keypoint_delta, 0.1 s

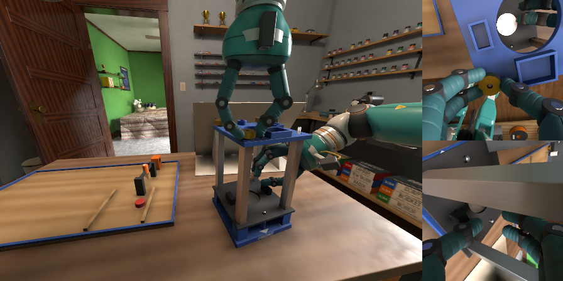R 127 187 307, -81 58 4, -58 -81 3, 22, tips 0 -20 146, 12 19 146, -12 19 146. L 60 48 218, 0 100 0, 100 0 1, 16, tips 0 16 144, 12 -16 146, -12 -17 145. Base. Head 19 17. Camera 284, 0 30 96, 100 0 0

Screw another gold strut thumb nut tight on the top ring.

R500501500502503500497495500t500497501i500500500m500500500 L500500499484500497516500505t500471484i500523490m500522491 B500500500
